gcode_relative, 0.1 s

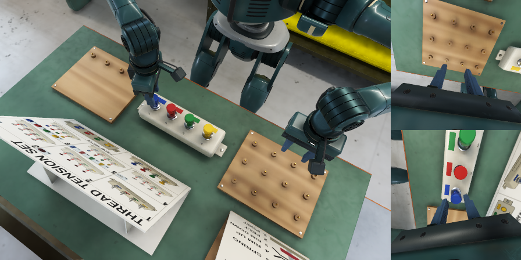R 451 -72 109, 0 0 -100, 93 38 0, 37. L 407 329 129, -1 0 -100, 1 -100 0, 42. Base. Camera 733 225 706, -38 -21 -90, -53 85 3

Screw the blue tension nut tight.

T1 G91 G1 X-3.0 Y-16.2 Z5.5
